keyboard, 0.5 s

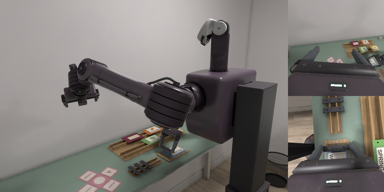R 114 591 1070, -36 89 -29, -63 0 78, 90. L -273 228 823, -26 56 79, 93 -8 36, 110. Base. Camera 648, -1 25 97, 100 3 0

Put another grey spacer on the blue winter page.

R> a1 f12 s1 x4
